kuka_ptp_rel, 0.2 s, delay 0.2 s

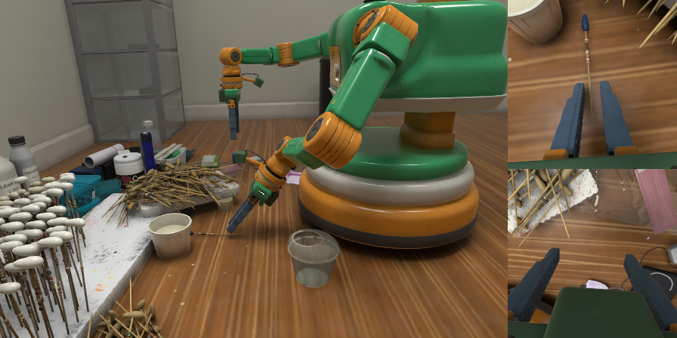R joints 74 49 -75 90 79 -93 39, 397 -227 180, 0 -1 -100, 0 -100 1, 80. L joints 34 35 -87 104 -2 -67 86, 375 101 30, 60 -3 -80, -5 -100 0, 18. Torso joints 84. Camera 268 829 428, 7 -94 -33, -100 -6 -4

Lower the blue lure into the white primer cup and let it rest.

L: PTP_REL {A1 -0.52, A2 -0.36, A3 -0.10, A4 -1.27, A5 -0.67, A6 0.91, A7 0.37}
